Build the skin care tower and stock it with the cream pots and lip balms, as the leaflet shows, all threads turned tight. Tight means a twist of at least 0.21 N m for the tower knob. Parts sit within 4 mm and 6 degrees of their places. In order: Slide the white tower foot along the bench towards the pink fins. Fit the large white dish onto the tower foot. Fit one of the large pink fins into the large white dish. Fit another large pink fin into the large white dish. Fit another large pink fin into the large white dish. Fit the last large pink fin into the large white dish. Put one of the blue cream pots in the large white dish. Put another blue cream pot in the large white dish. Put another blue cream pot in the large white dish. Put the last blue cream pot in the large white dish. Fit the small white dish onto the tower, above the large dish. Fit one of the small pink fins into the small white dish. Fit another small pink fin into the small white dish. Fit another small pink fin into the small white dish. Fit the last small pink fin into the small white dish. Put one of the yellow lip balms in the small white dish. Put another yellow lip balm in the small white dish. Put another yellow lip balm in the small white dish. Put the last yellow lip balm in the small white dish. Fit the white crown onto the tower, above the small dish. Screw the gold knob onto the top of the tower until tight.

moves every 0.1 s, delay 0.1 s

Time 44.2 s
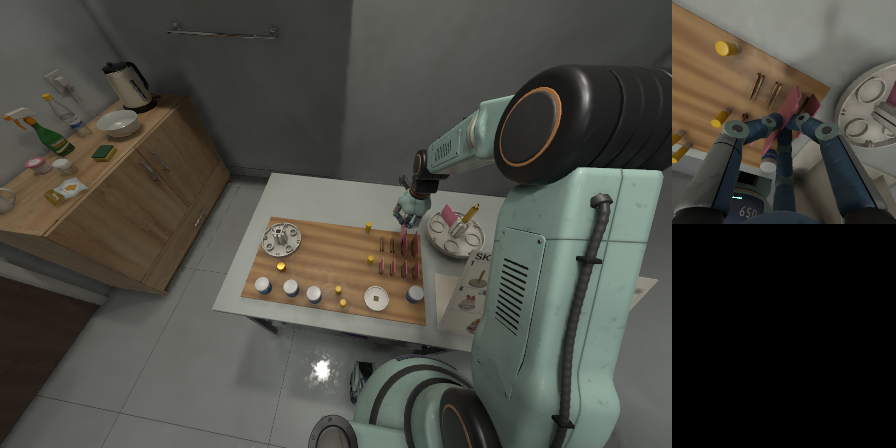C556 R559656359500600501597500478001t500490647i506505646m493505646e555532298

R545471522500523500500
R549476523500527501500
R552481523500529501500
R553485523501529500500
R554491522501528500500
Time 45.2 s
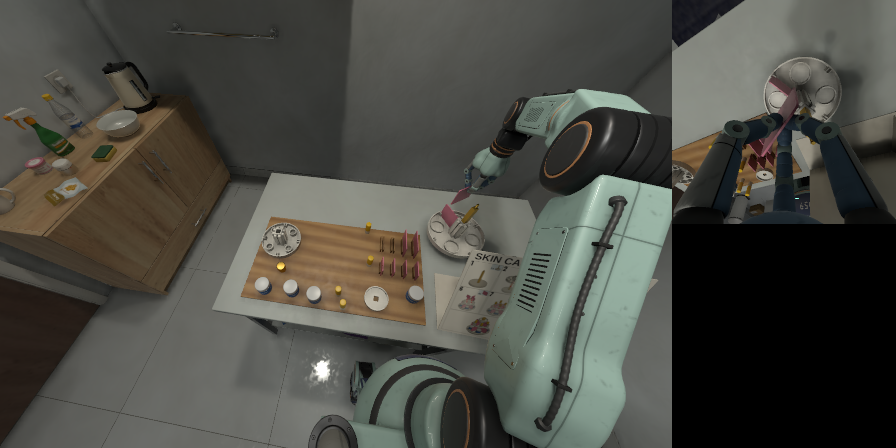C556 R613641380499600503542503409001t500490647i506505646m493505646e581548304

R533518485501506500500
R525516479501504499500
R515511479
R507507484
R502504491
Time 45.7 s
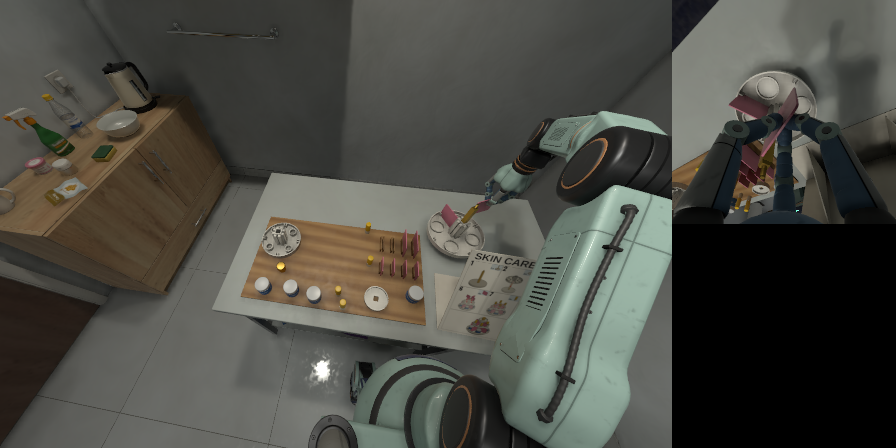C556 R630649373499600503532503405001t500490647i506505646m493505646e590551303

hold
hold
hold
hold
R500501500501500500500
R500502500502500500500
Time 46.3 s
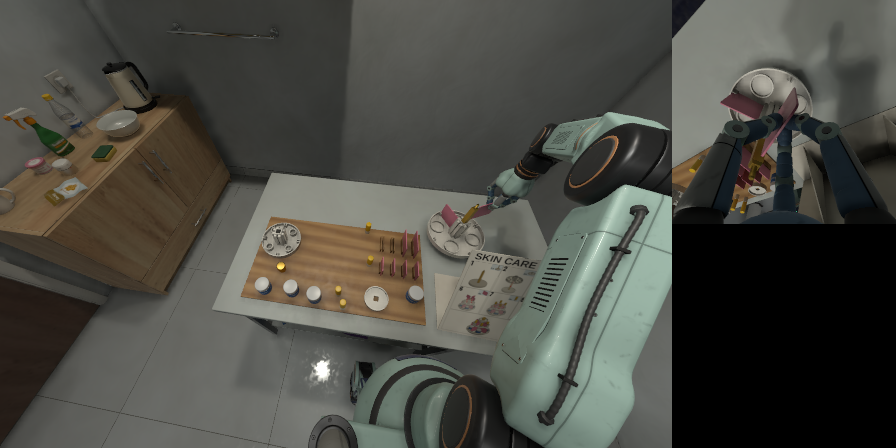C556 R631650370500600503532503405001t500490647i506505646m493505646e590550302

R500504500
R500508500501500500500
R500512500
R500515500
R499521499
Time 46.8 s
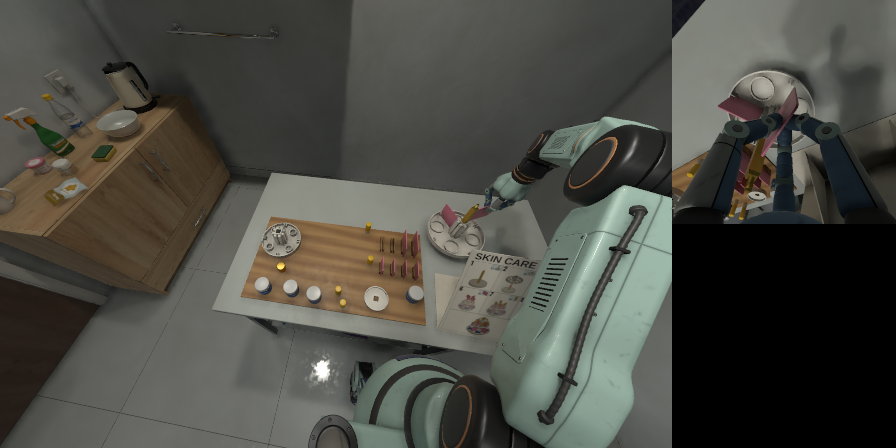C556 R631655370500600506532505406001t500490647i506505646m493505646e590551302

R499527499
R500528500
R500526500
R499520500
R499515500
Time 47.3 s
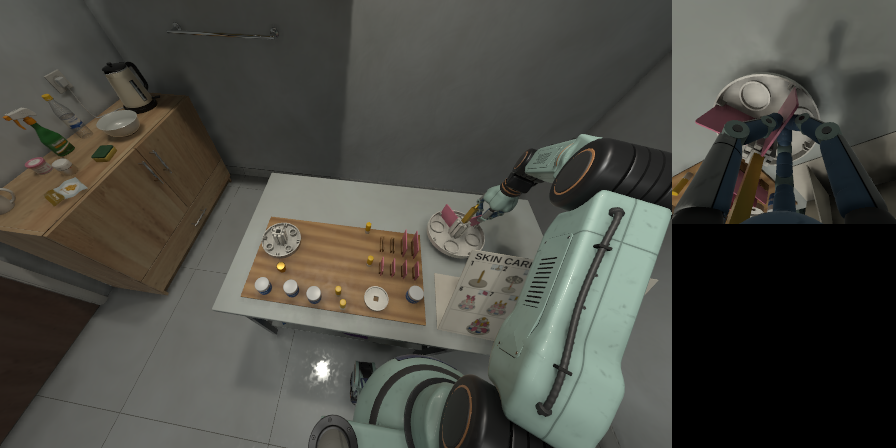C556 R630668370499600505532505406001t500490647i506505646m493505646e592557305

R499512500
R499511500
R500506500
hold
hold
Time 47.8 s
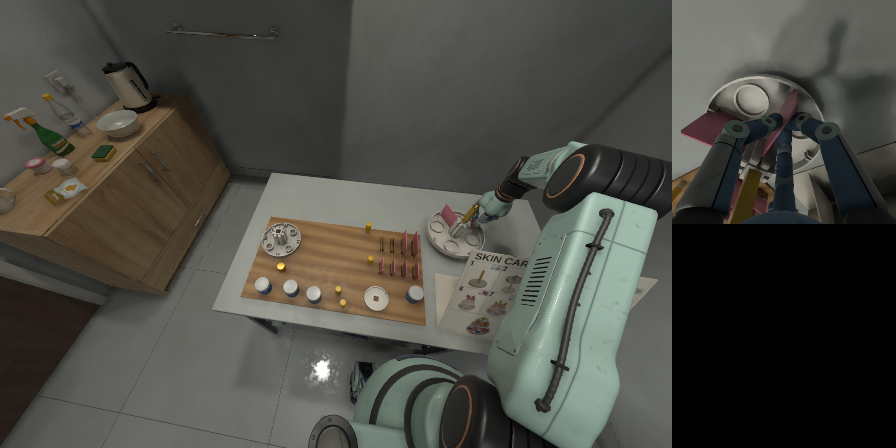C556 R630673370500600506532505406001t500490647i506505646m493505646e593561307

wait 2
Rt500504498i496497498m504497498
Rt500499500i499500500m501500500
Rt500498500i502501500m498501500
Rt500496500i504502500m496502500
Rt500496500i504502500
hold
Ri503501500m498501500
Ri503501500m498501500
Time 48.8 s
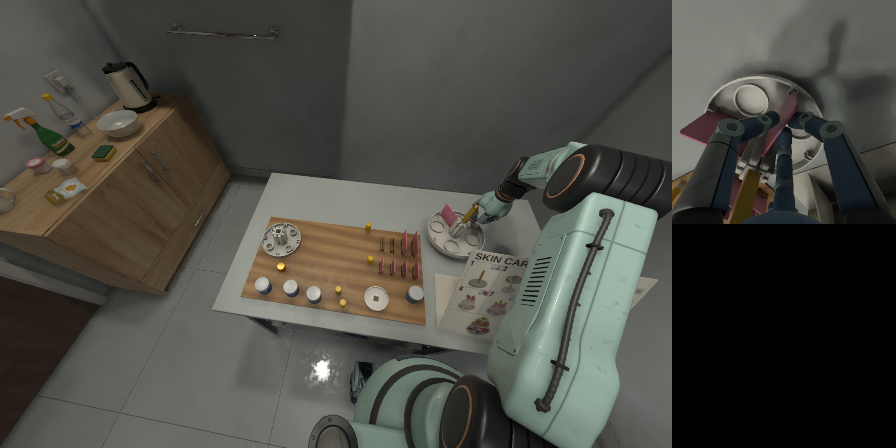C556 R630674370500600506532505406011t500485647i510507647m490507646e593561307

Ri502500500
Rt500501499
hold
hold
R500494500
R500488500
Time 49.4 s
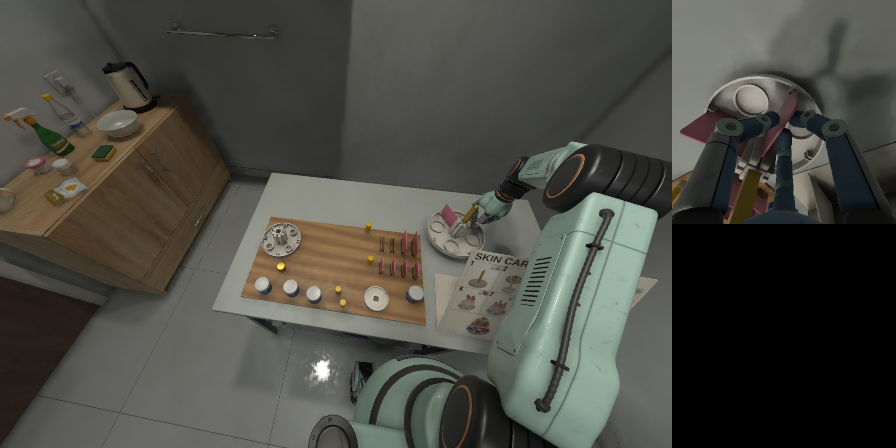C556 R630674370500600506532505406013t500485646i512507647m488508646e593561307

R500485498
R499485495
R498478490500499500500
R496469484500497500500
R494463479499496500500
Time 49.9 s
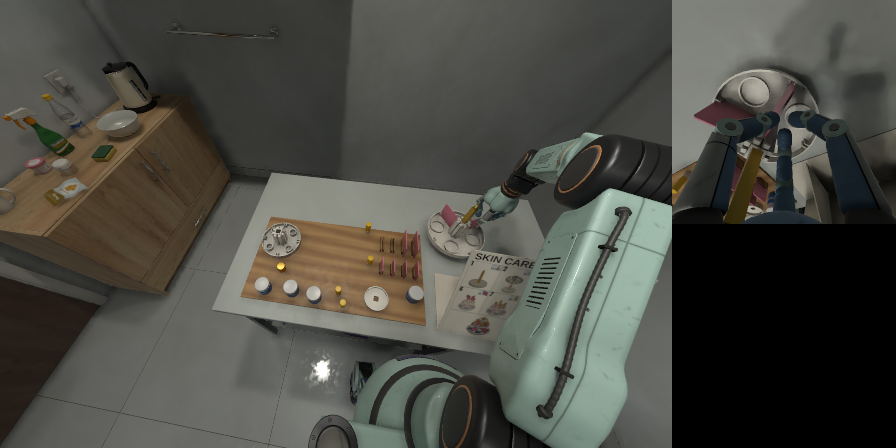C556 R630665368500600506533506406013t500486646i512507647m488508646e591554303

R492461476499495500500
R486467477499492500500
R479476480499489500500
R471486483498485500500
R462494485498480500500
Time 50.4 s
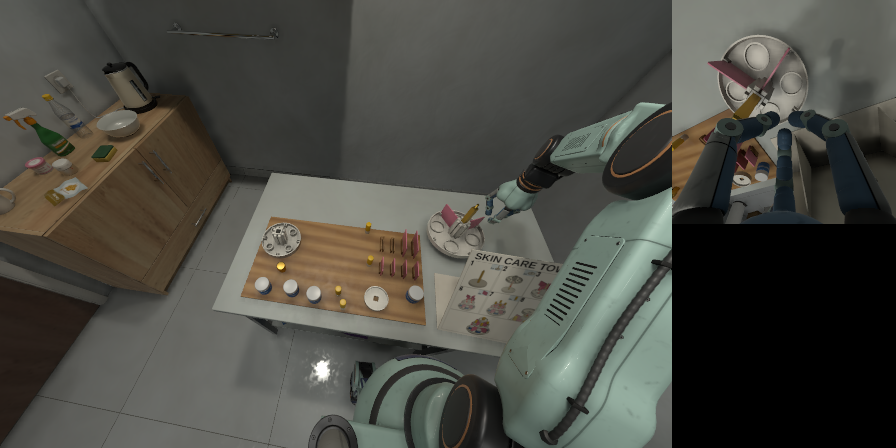C556 R623647356500600505545505411013t500486646i512507647m488508646e585536292

R454504487498476500500
R449511489498473500500
R447518492498471500500
R448523494499471499500
R451530496499472499500
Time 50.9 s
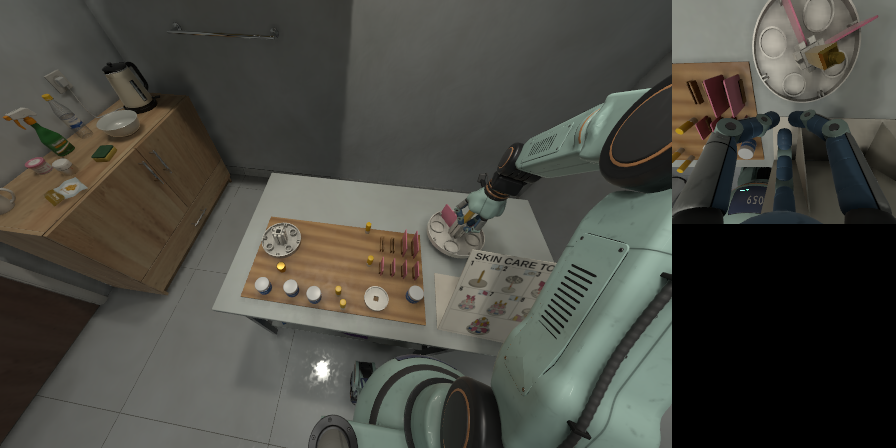C556 R598650349499600502581502441013t500486646i512507647m488508646e573528290

R455535498499473499500
R462535500499478500500
R470531500500484500500
R479523501500490500500
R488515501
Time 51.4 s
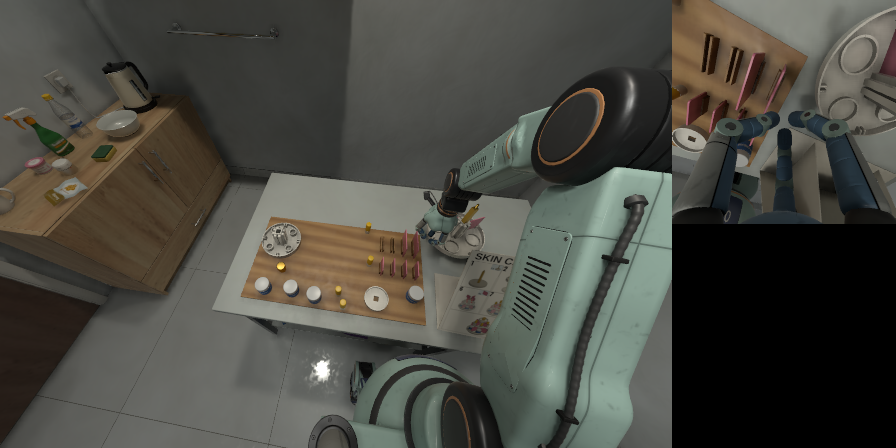C556 R575667348501600500598499482013t500486646i512507647m488508646e564534298

R495508500
hold
R500500500
hold
hold
R499507500500499500500t500495500i505502500m495502500
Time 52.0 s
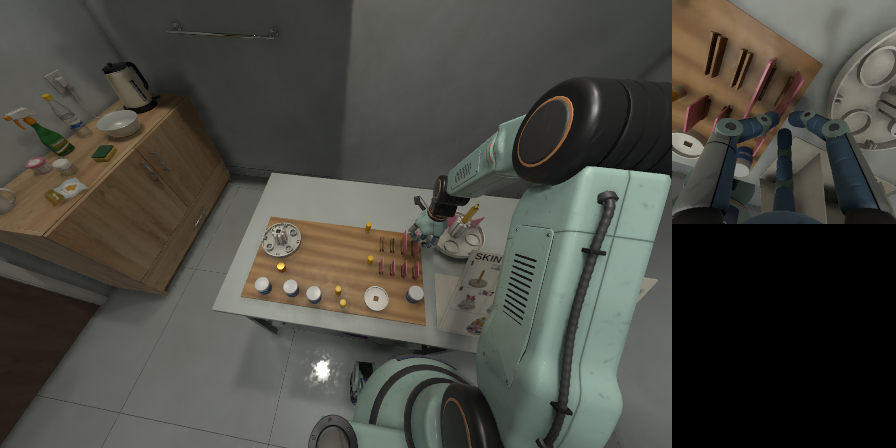C556 R572672348501600500599499485013t500486646i512507647m488508646e563537301

R499514500
R500515500i504502500
R500512500
R500507500
hold
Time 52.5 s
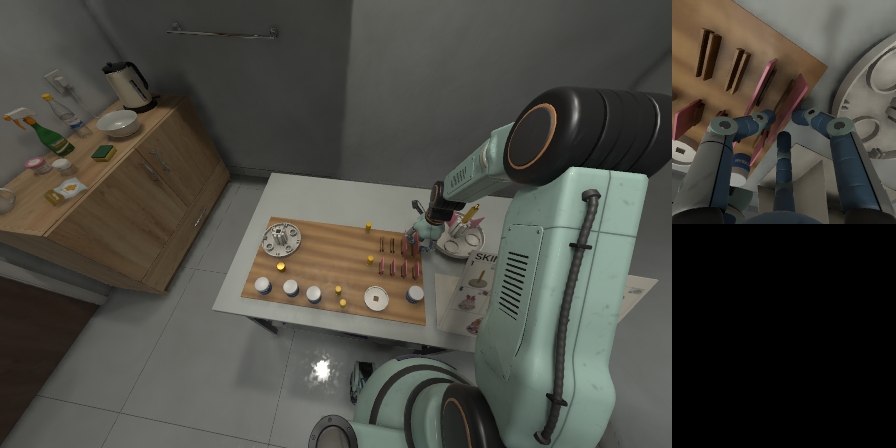C556 R572677348501600500599499486023t500481646i517509647m483510646e563540304

hold
Rt500504500i495498500m504498500
hold
Rt500504500i495497500m504498500
Rt500504500i495497499m504497500
Rt500504500i495497499m504498500
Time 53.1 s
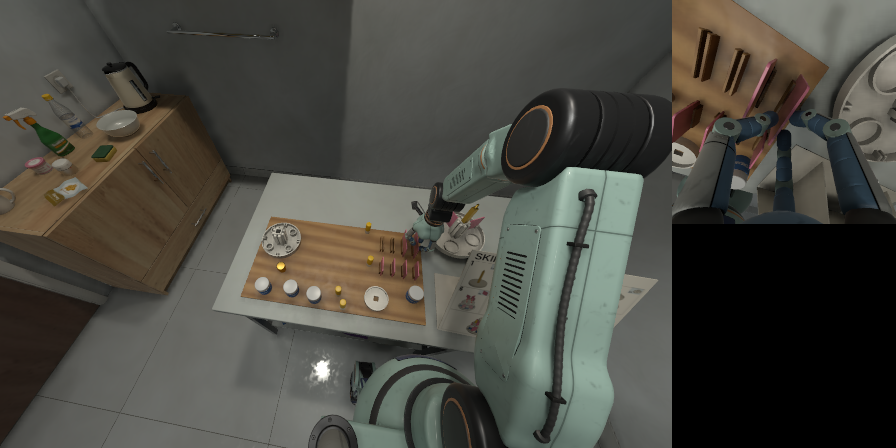C556 R572678348501600500599499486015t500484646i513508647m486508646e563541304

Rt500504500i495497500m504497500
Rt500504500m504497500
Rt500500501i501500500m504497500
Rt500499500i501500500m505497500
Rm505497500
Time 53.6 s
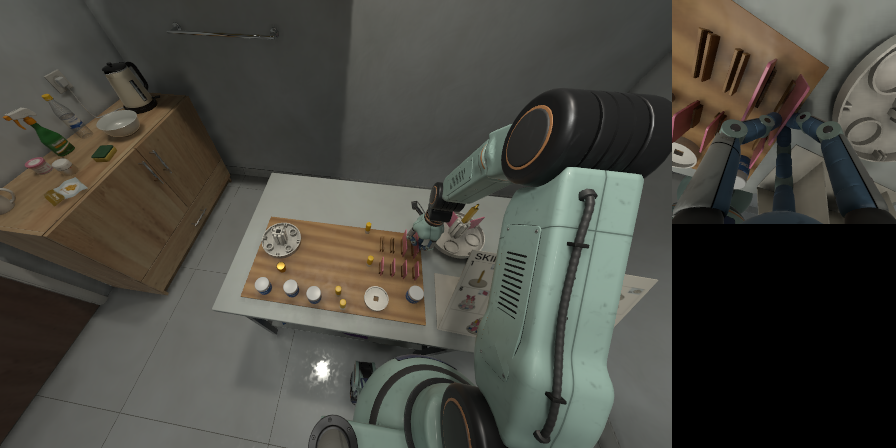C556 R572678348501600500599499486005t500488647i508505647m491505647e563541304

Rt500504498i496497498m503498498
Rt500508497i492495496m506496495
Rt500509496i490495495m507495494
hold
Rt500507497i493495496
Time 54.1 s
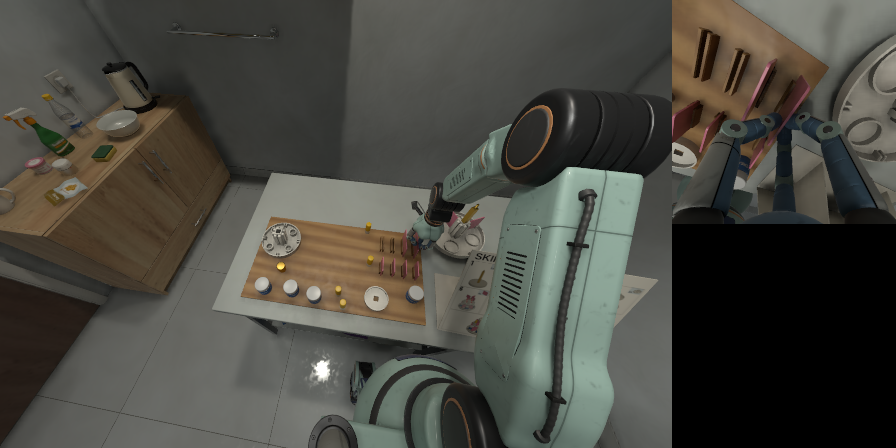C556 R572678348501600500599499486002t500489646i507504646m494504646e563541304

Rm507496496
hold
R500499500
R500492500
R500485500
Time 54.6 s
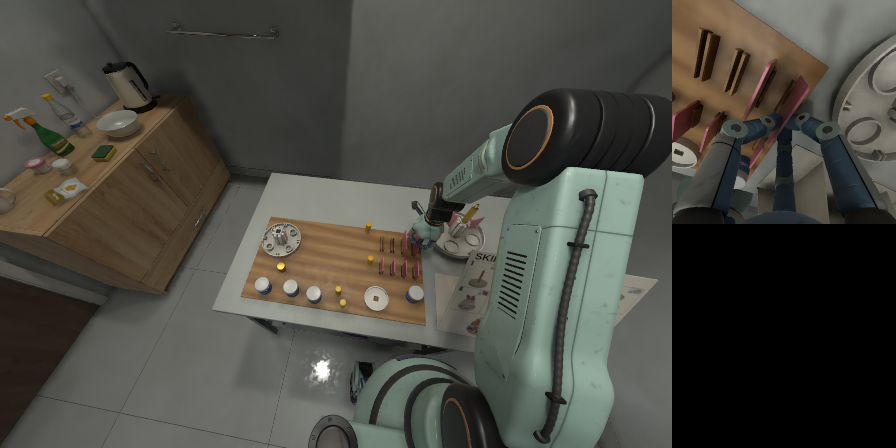C556 R572677348501600500599499486001t500490646i507504646m494504646e563541304

R500484500i492495495
R500486499
R504485499500499500500
R509482500500497501500
R519474500500493501500
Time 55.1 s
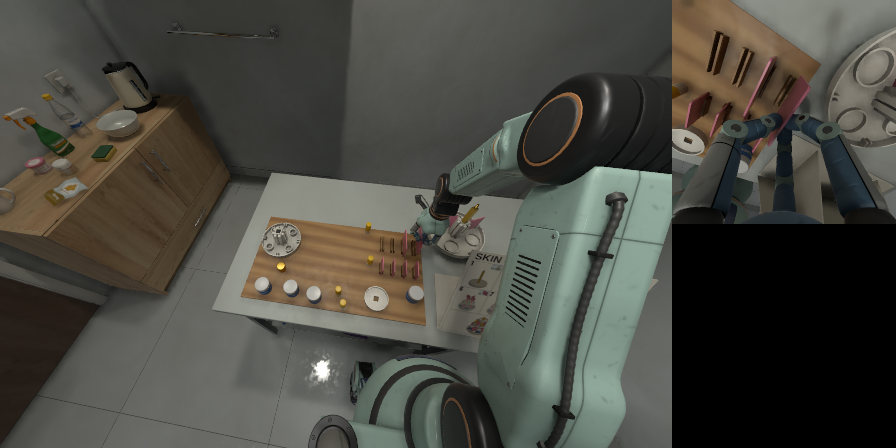C556 R573669348501600501599499487001t500490646i506505646m494504646e563535300

R530466499500490501500
R542465497500486501500
R550469497499483501500
R557475497499482501500
R559483498500482501500
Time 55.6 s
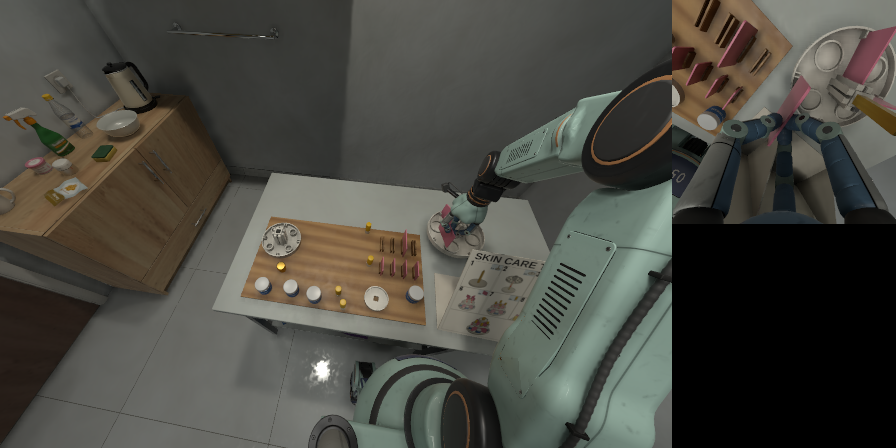C556 R594652347498600500599502512001t500490646i506505646m494504646e570528291

R554493501500485501500
R548501504499489500500
R535505506499494499500
R521505506
R510502503
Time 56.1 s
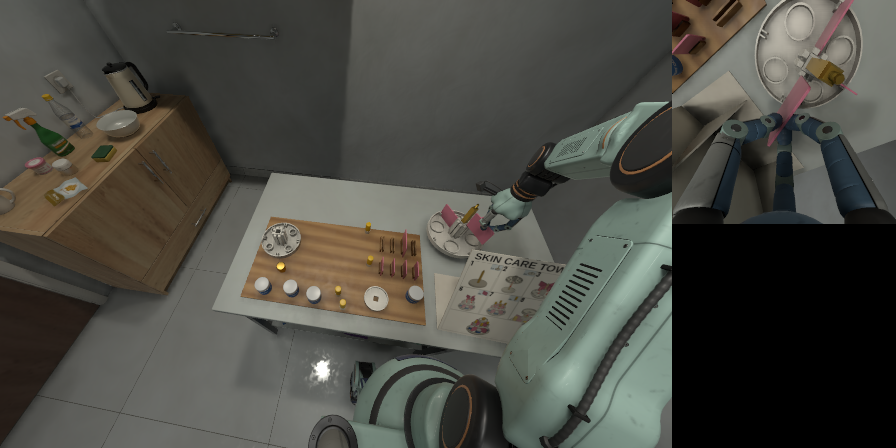C556 R619650349497600499595503532001t500490646i506505646m494504646e583534291

hold
hold
hold
hold
R499501501502499501500
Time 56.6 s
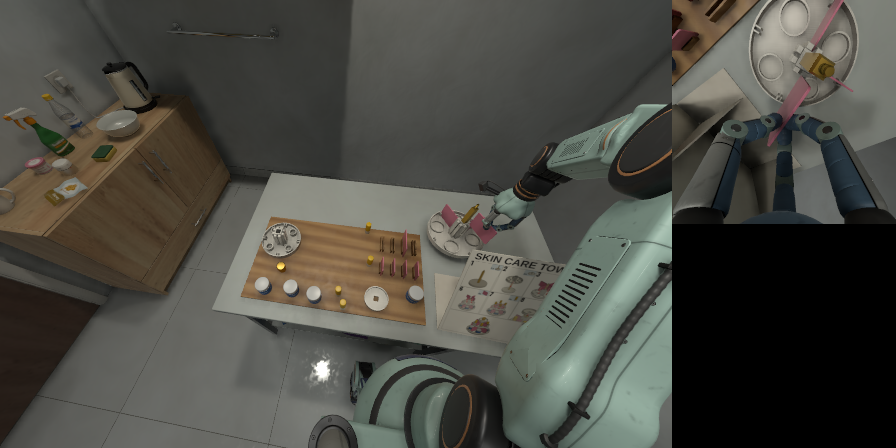C556 R620650349498600499595503532001t500490646i506505646m494504646e584535292

R500502501503498502500
R500505500
R500508500500499501500
R500511501
R500515501
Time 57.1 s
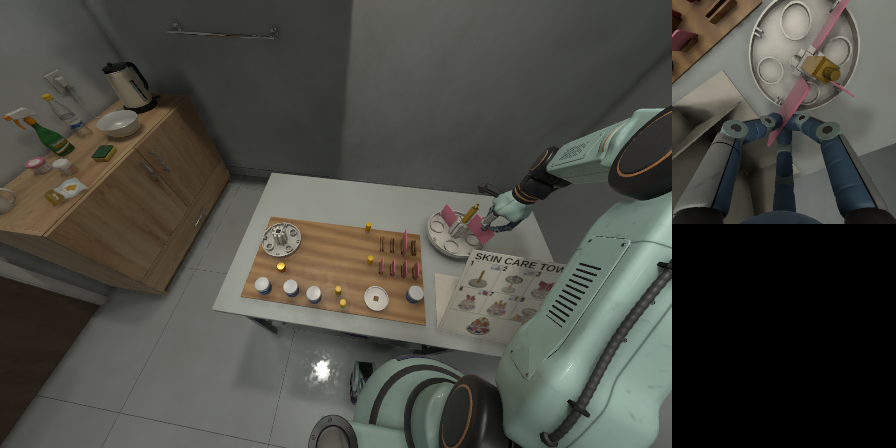C556 R620653349495600501594504534001t500490646i506505646m494504646e585536292

R500522500
R500527500i493495496m506497497
R500527501
R500525501m507495495
R499520501
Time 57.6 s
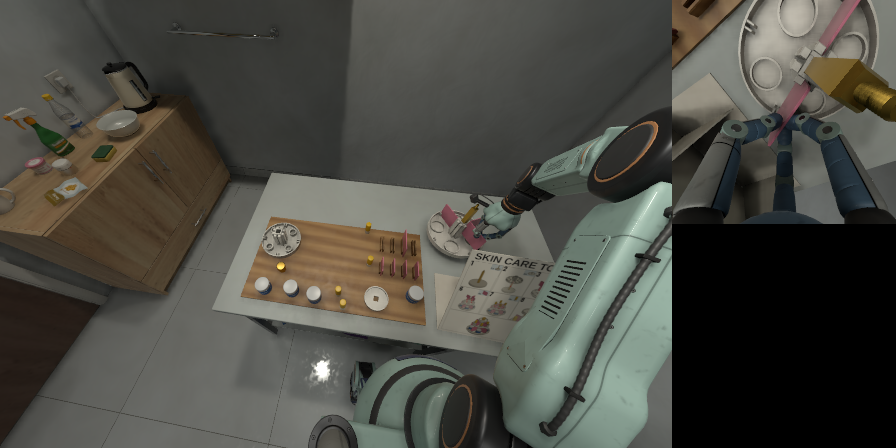C556 R620666350495600500594505534001t500490646i506505646m494505647e588542297

R499515501
R500512500
R500511500
R500506500
hold
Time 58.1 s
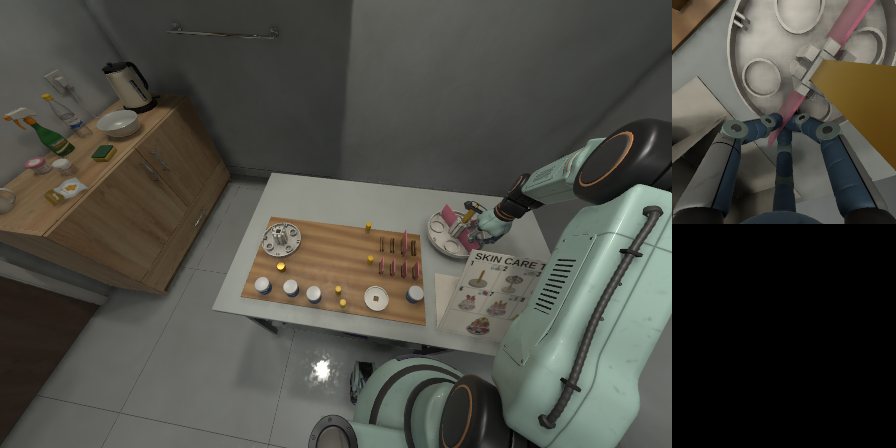C556 R620673350495600501594504534001t500490646i506505646m494504646e590547300

hold
R500501500
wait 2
Rt500503498i496497498m504498498
Rt500501500i499500500m501500500
Rt500498500i502501500m498501500
Rt500496500i504502500m496502500
Rt500496500
hold
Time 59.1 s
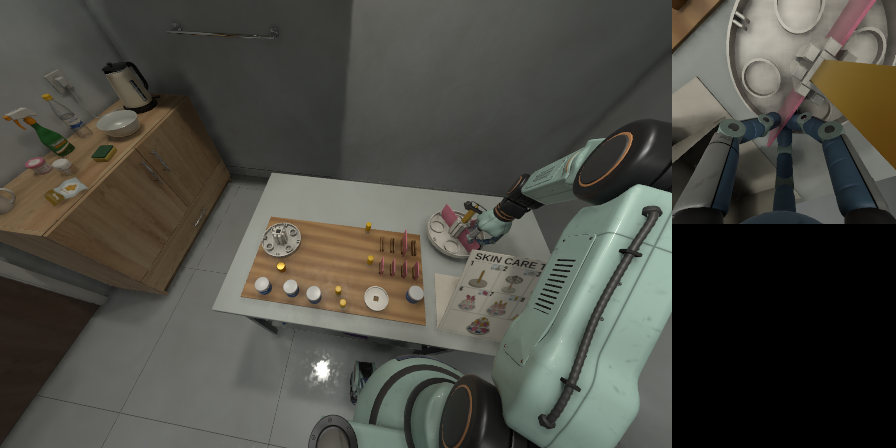C556 R620674350495600501594504534007t500487646i509506646m491506646e590548300

Rt500499500i503501500m497501500
hold
Rm498501500
Ri502500500
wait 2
R500493500m499500500
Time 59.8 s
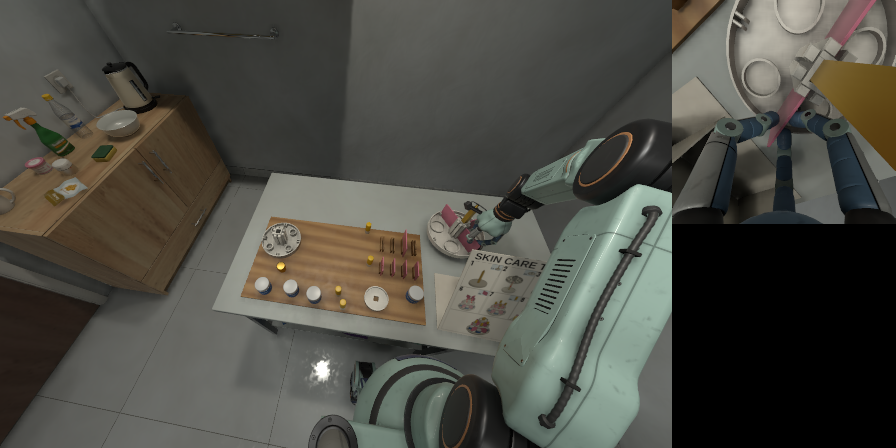C556 R620673350495600501594504534013t500485646i513507646m488508646e590548300

R499486500
R497484499500501500500
R493485497500503500500
R486484494500505499500
R476483491500508499500
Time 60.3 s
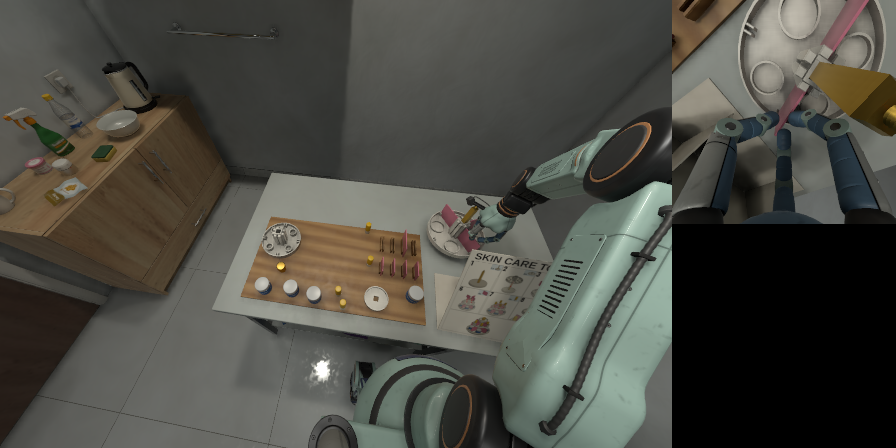C556 R618666349496600501595504531014t500485646i513507646m487508646e588543297

R464485489499512499500
R453490490499515499500
R445498494499516499500
R440505500499517499500
R440511505499516499500
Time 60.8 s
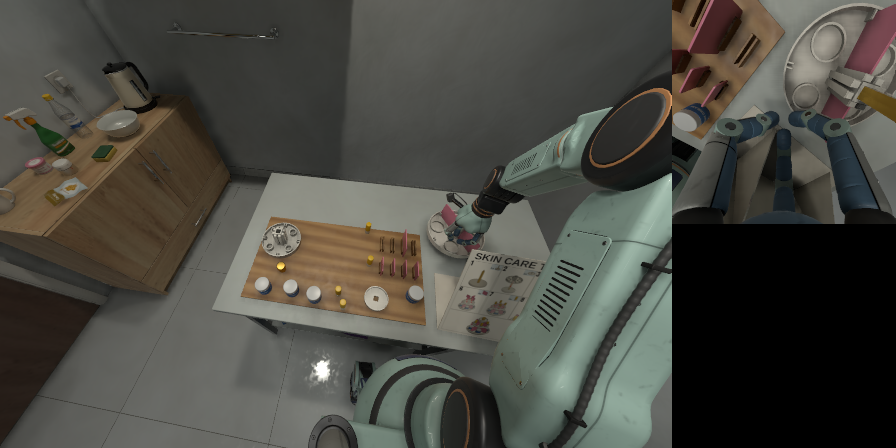C556 R594662345499600501600501506014t500485646i513507646m487508646e575532293

R441513509499514499500
R448516509499510500500
R456517509500507500500
R469515507500504500500
R480510504
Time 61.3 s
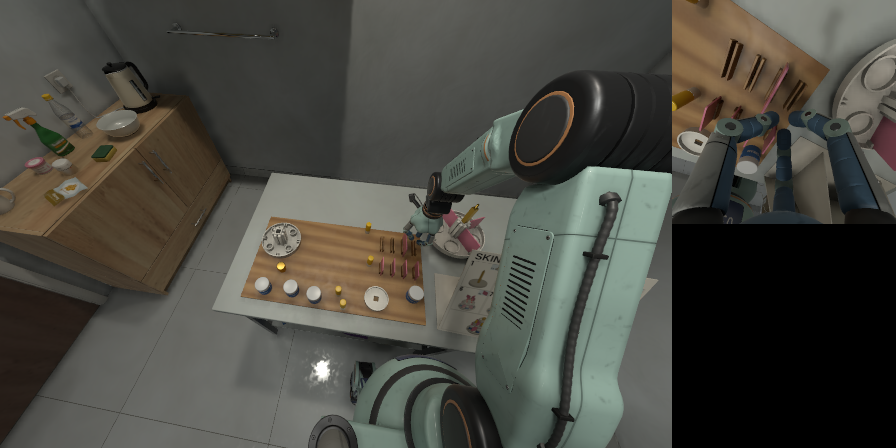C556 R566669349501600500599499486014t500485647i513507646m487508646e560535300

R491505501
hold
hold
hold
hold
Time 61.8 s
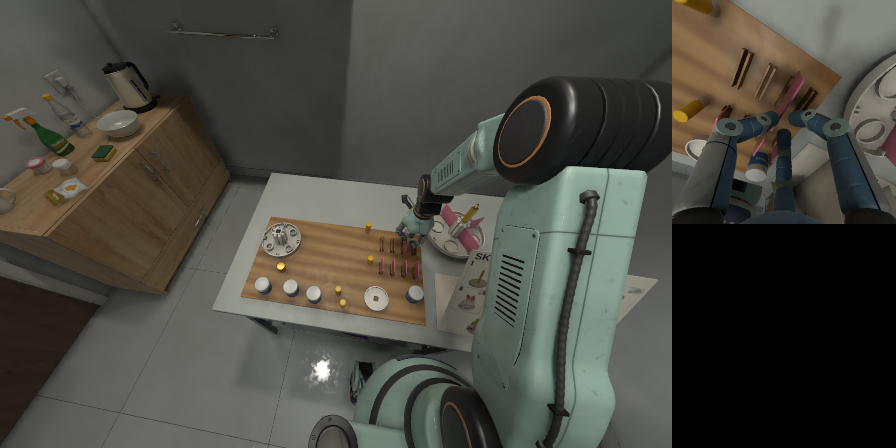C556 R562671350501600500599499485014t500485647i513507646m487508646e557537302

R500508500t500495500i504503500m496502500
R500515500
R500515500
R500512500t500499500
R500507500
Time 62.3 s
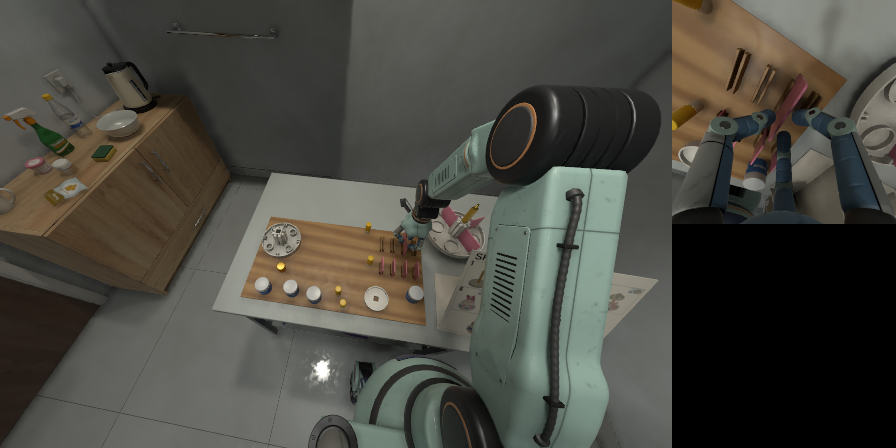C556 R562677350501600500599499486023t500480647i517510646m483509646e557539304

hold
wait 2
Rt500505500i497498500m504498500
hold
Rt500505500i496498500
Rt500505500i496498500m504498500
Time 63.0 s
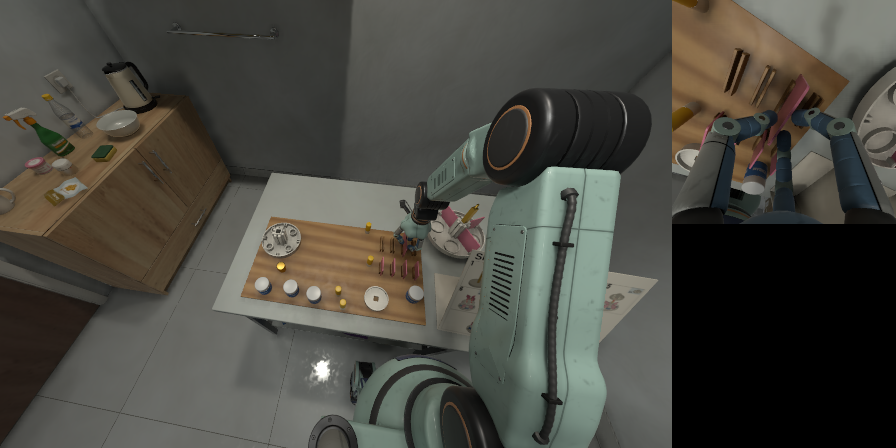C556 R562678350501600500599499486018t500484647i515509646m485508646e557541305

Rt500505500i496498500m504498500
Rt500505500i496498500m504498500
Rt500505500i496498500m504497500
Rt500500499i496497500m500499500
Rt500499500i496497500
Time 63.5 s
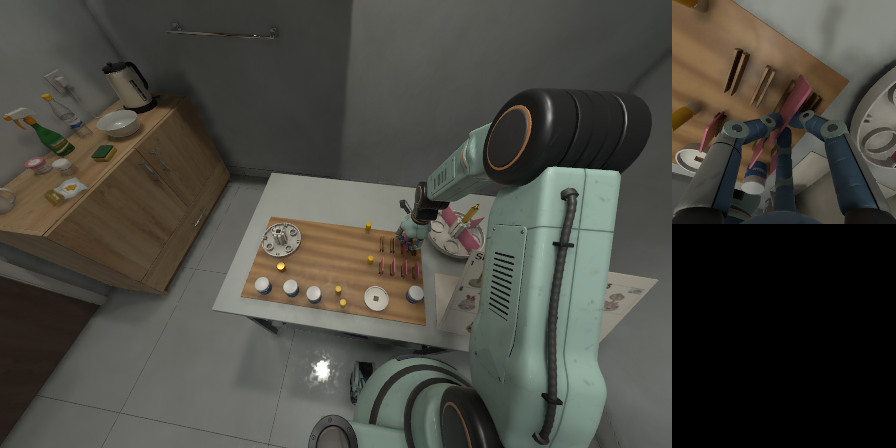C556 R562678350501600500599499486007t500490647i511507647m490507647e557541305

Ri495496499
Rt500502499i499499499m502499499
Rt500506497i496497497m507496497
Rt500509496i493495495m510495495
Rm508495495
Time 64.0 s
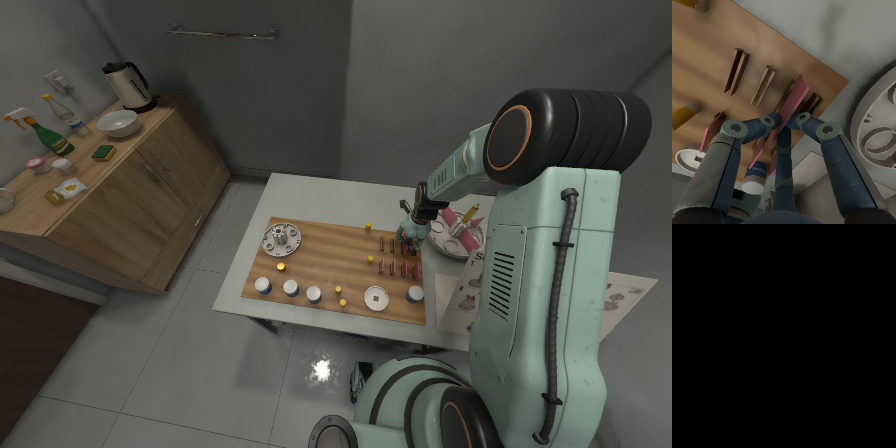C556 R562678350501600500599499486005t500489647i507505647m491506646e557541305

Rm505495497
Ri494494496
Rt500506497m504495497
R500499500
R500491500
R500482500
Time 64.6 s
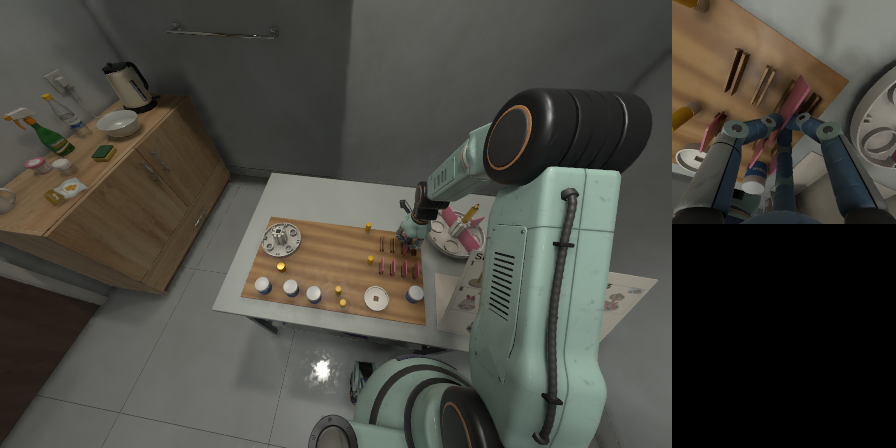C556 R562677350501600500599499486002t500490647i507505646m493505646e557541305

R501475500500502500500
R504471501500506501500
R511467505500516501500i495494496m503494497
R519464509500527501500
R529466511500534501500
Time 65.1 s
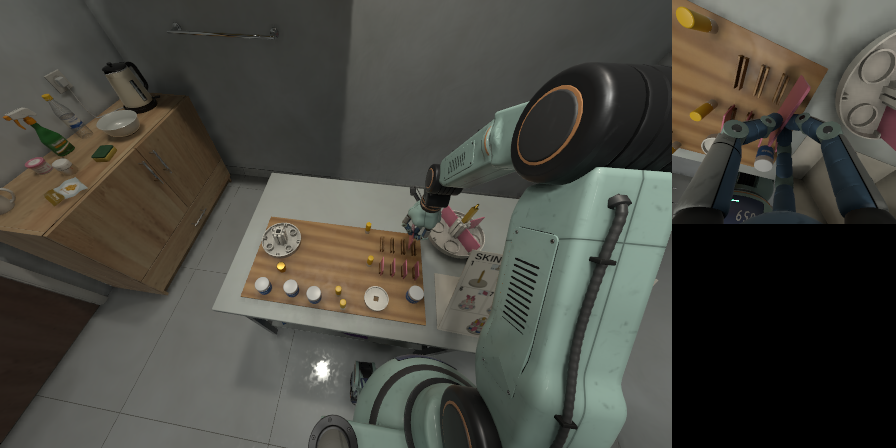C556 R565662351500600501595500469002t500490647i507505646m493504646e558532298

R537472511500537501500i493495496m506496497
R543480511500537501500
R545487510501536500500
R542493508501534500500
R536498507500529500500
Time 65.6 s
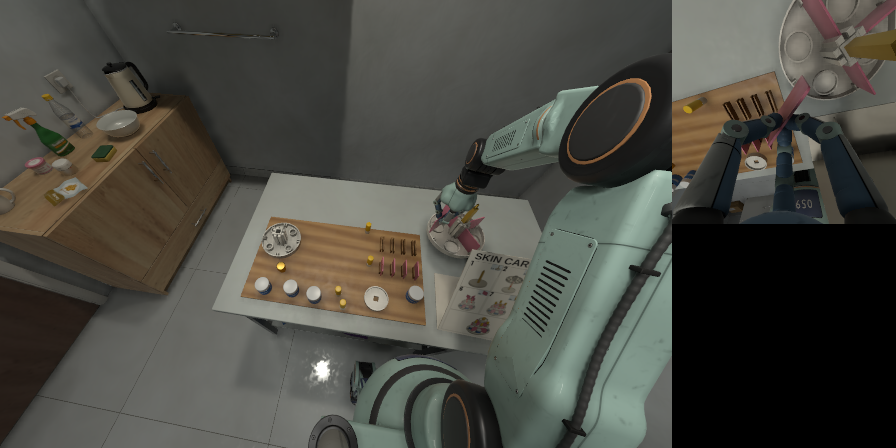C556 R587650357499600503553503415002t500490647i506505646m493505646e567530293

R527501506500518500500
R517502504500508499500
R508501502501503499500
R502501501
hold
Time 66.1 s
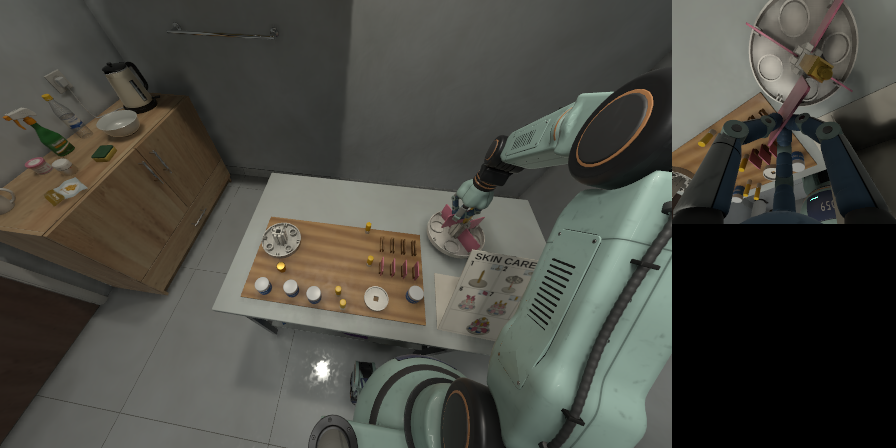C556 R598650359499600503531503405002t500490647i506505646m493505646e573533295

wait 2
R500501499501499500500
R500503499503499500500
R501506500
R501508500
R500512500
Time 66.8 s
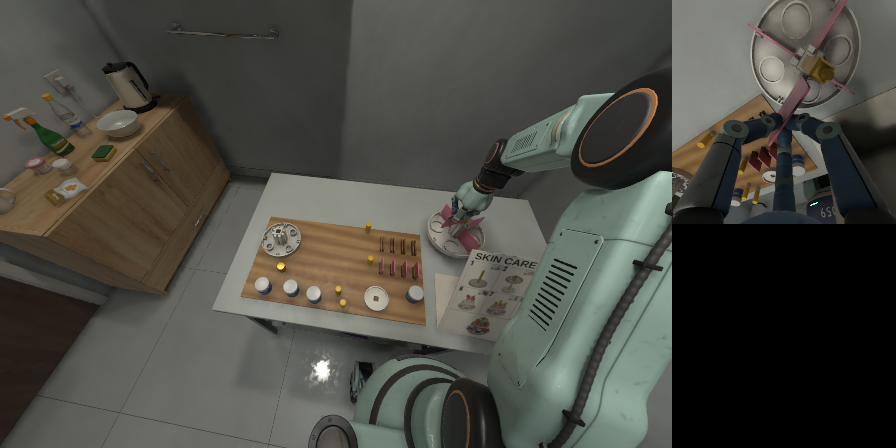C556 R598652359500600506532506406002t500490647i506505646m493505646e573533294

R500515500
R501521500
R501526501
R501528501
R501526500
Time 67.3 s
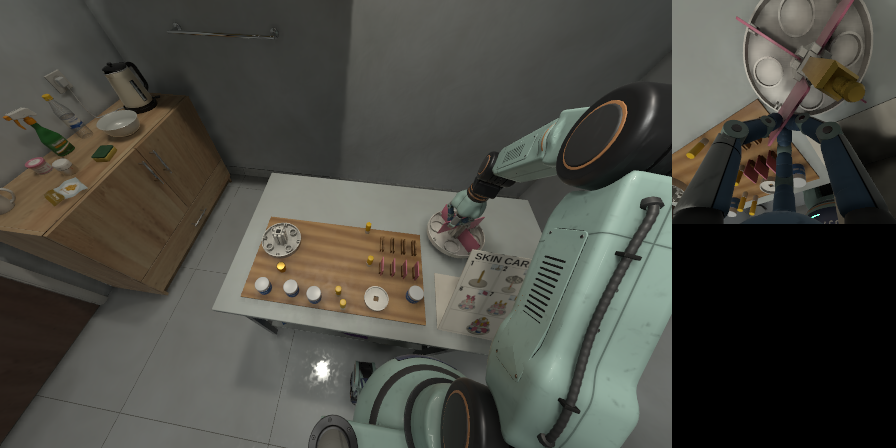C556 R598662359499600506532506406002t500490647i506505646m493505646e575538299

R500520500
R500515500
R500513500
R501510500
R500506500
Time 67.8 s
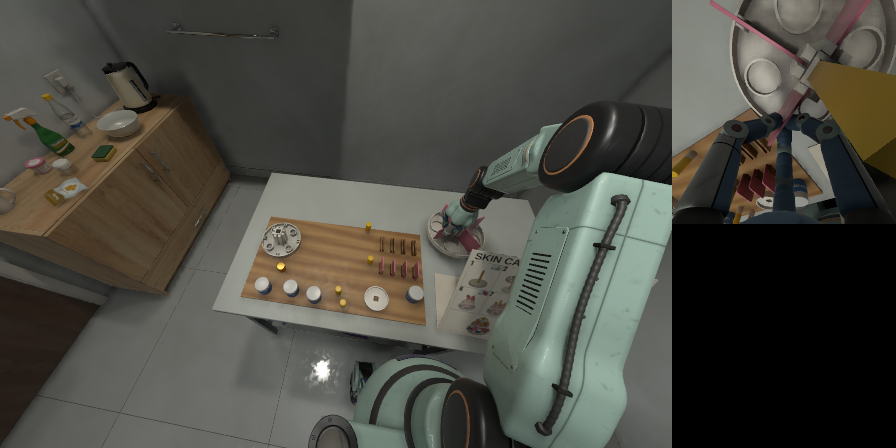C556 R598672359500600506532506406002t500490647i506505646m493505646e577544303

R500502500
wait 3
Rt500506497i495496496m505496496
Rt500501498i499499498m500499498
Rt500497499i505502500m496502500
Rt500495500i506503501m494503501
Rt500496501i507503502m494503502
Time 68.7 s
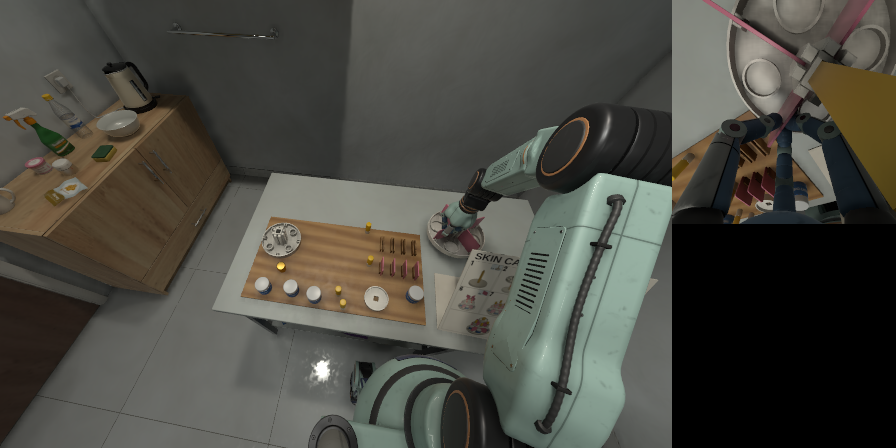C556 R598674359500600506532506406004t500489646i507505645m492505645e577545304

hold
Ri502500501m498500501
hold
hold
R500492500t500488500i510506500m490506500
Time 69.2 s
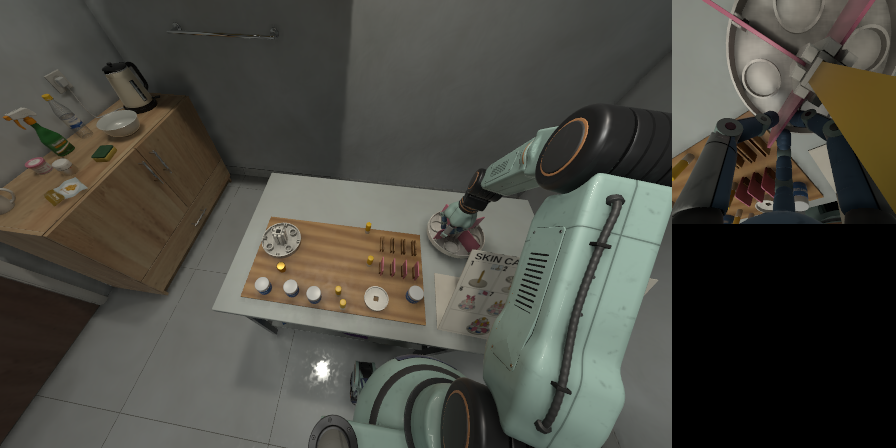C556 R598674359500600506532506406015t500485647i514508647m486508647e577545304

R499485500t500477500i519512500m481512500
R497483499500499500500t500480500m482511500
R493483497500498500500
R484481495501496501500
R474478492502492501500
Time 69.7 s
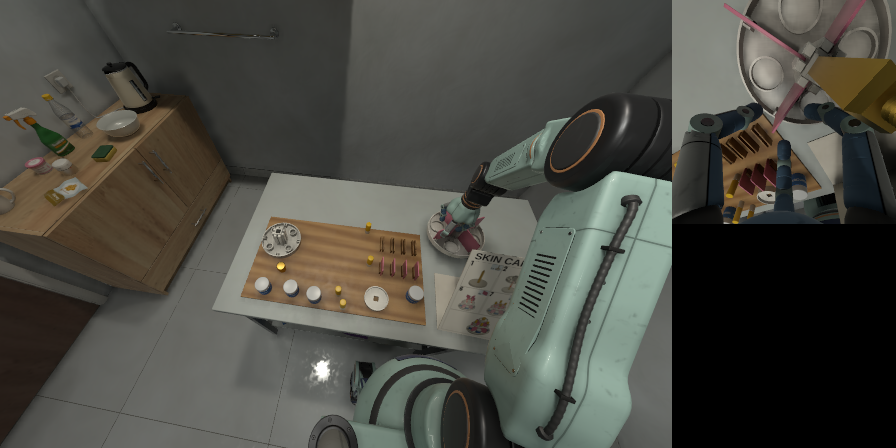C556 R597667359500600506534506406056t500463647i531518647m469518647e575540301

R461480487502489501500
R451483484502486501500
R445489482503485501500
R442495482503486502500
R441499482502487502500
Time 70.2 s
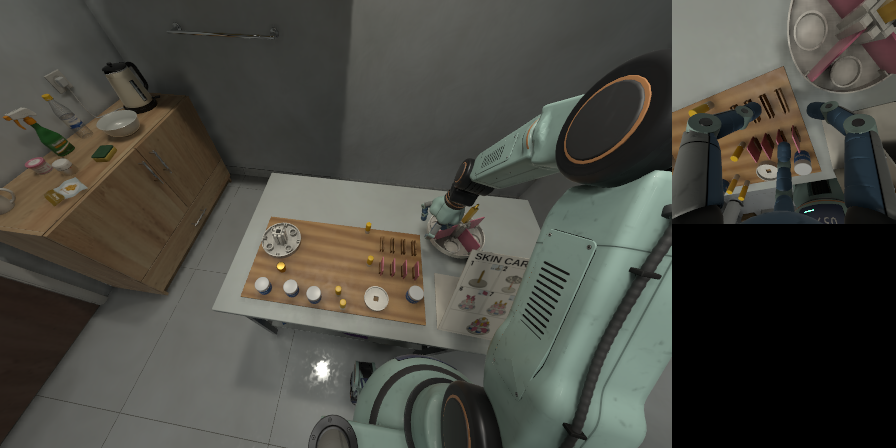C556 R574657352497599511553511416059t500462647i532519647m467519647e564528292

R441502482502487502500
R441504483502487502500
R441505483502487502500
R441506483502487503500
R441507483501488503500
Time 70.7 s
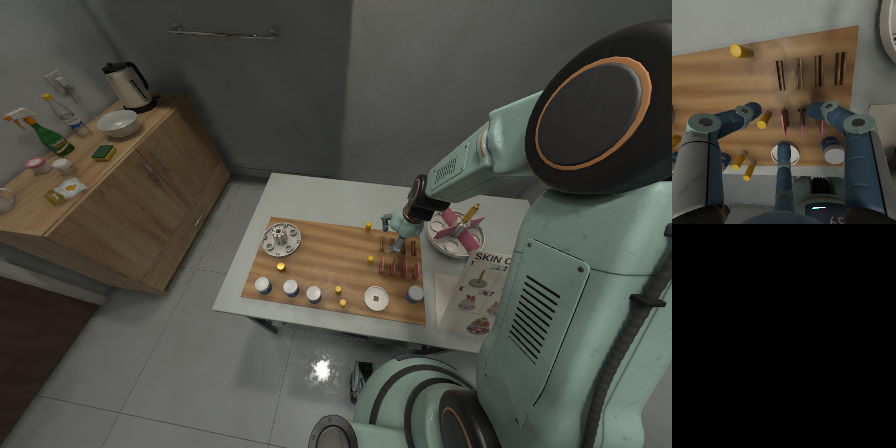C556 R542658342491599514571516432059t500462647i532519647m467519647e550523287

R441507483501488503500
R441508483502488503500
R441508483502488503500
R441508484501488503500
R441508484501488503500
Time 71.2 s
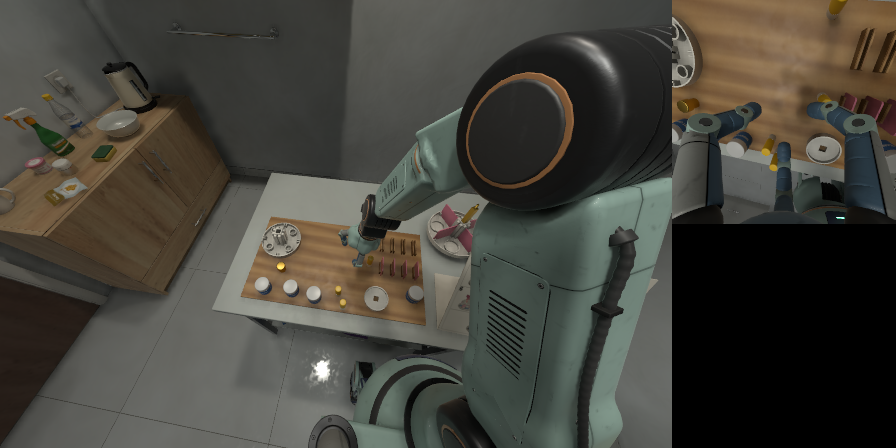C556 R510662333484598514584521451059t500462647i532519647m467519647e535524286

R441508484502488503500
R440508484501488503500
R441508485501488503500
R440508485501487504500
R440509485501487504500
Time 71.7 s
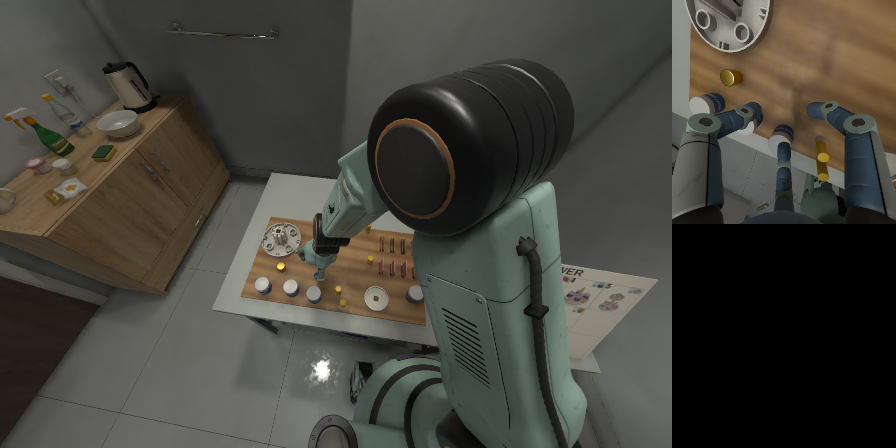C556 R479667324477597513593525472059t500462647i532519647m467519647e518529285

R440510485501487504500
R441510485500487504500
R446510487500489503500
R453509489500492502500
R465507493500496502500
